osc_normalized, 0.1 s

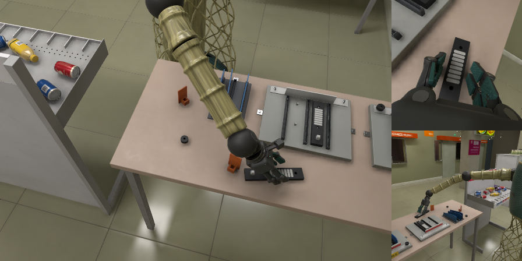R 1037 -341 33, 33 53 -78, 85 -53 0, 58. Base. Camera 1289 -841 990, -47 31 -83, 54 84 1

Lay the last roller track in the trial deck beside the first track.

[-0.002, -0.001, -0.001, 0.000, 0.000, 0.000, 0.69, 0.000, 0.000, 0.000]
